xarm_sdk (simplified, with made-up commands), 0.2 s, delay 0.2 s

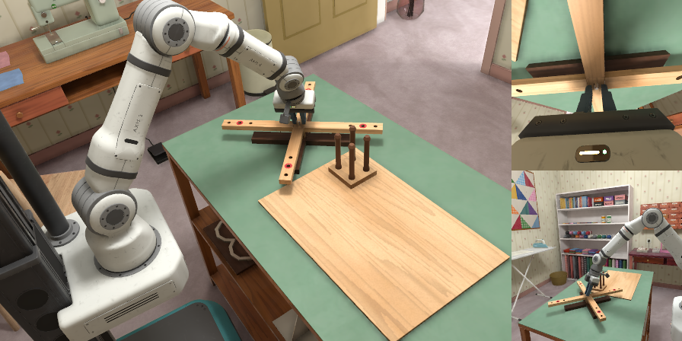R 645 159 78, 26 30 -92, -76 65 0, 17. Base. Camera 115 -828 873, 26 71 -65, 88 -45 -14
arm.set_servo_cartesian([644.7, 159.1, 78.4, -180.0, 23.1, -130.6])
arm.set_gripper_position(128)
base.move(0.0, 0.0, 0.0)

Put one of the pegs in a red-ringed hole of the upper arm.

arm.set_servo_cartesian([641.1, 127.4, 122.0, -180.2, 23.0, -141.4])
arm.set_gripper_position(266)
base.move(0.2, 0.0, 0.0)
